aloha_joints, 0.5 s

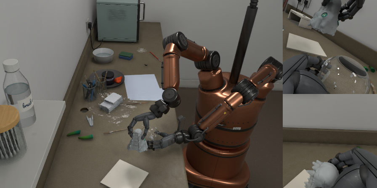R joints 28 43 24 84 70 -52 -14, 657 -414 170, 72 -3 -69, -7 -100 -3, 35, tips 12 13 104, 18 60 105, 3 62 106, -11 63 102. L joints -27 93 8 57 -54 -34 95, 515 -377 42, -25 -94 -24, -97 25 0, 78, tips 13 9 104, 18 -82 105, 3 -81 105, -11 -78 102. Torso joints 27. Camera 1496 -216 957, -81 -18 -56, -25 97 4
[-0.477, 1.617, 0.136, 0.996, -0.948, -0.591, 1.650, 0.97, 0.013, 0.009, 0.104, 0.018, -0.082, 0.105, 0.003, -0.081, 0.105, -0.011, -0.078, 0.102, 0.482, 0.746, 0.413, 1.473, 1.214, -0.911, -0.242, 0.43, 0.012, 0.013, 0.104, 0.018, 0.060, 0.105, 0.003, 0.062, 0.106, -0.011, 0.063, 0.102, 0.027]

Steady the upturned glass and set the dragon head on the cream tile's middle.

[-0.476, 1.616, 0.136, 0.998, -0.948, -0.593, 1.650, 0.79, 0.013, -0.004, 0.106, 0.017, -0.073, 0.106, 0.003, -0.076, 0.105, -0.010, -0.075, 0.102, 0.491, 1.078, 0.463, 0.910, 1.443, -0.657, -0.852, 0.25, 0.013, 0.019, 0.104, 0.018, 0.057, 0.105, 0.003, 0.058, 0.105, -0.011, 0.063, 0.102, 0.027]
